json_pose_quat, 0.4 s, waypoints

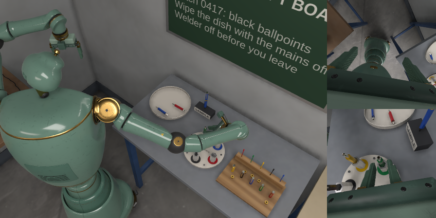R 130 -686 940, 47 55 -69, 76 -64 1, 28. L 412 -2 1201, 0 0 -100, 0 -100 0, 110. Base. Camera -676 -495 2166, 61 2 -79, 0 -100 -3
{"right": {"position": [0.130, -0.686, 0.940], "rotation": [0.161, -0.834, -0.389, -0.357], "gripper": 0.028}, "left": {"position": [0.412, -0.002, 1.201], "rotation": [0.000, -1.000, 0.000, 0.000], "gripper": 0.110}, "base": [0.000, 0.000, 0.000]}

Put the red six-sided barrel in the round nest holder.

{"right": {"position": [0.160, -0.676, 0.993], "rotation": [0.137, -0.854, -0.406, -0.295]}, "left": {"position": [0.412, -0.001, 1.201]}}
